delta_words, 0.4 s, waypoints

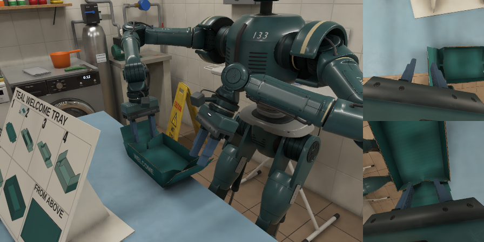R -137 423 839, 7 99 -9, -82 1 -57, 51. L 27 363 600, -44 88 -17, -35 0 94, 37. Base. Camera 477, -2 41 91, 100 4 0

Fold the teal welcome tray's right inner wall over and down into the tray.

R down 7 away 2 tipaway 0 close 3 L right 5 down 10 near 8 ccw 2 B500500500
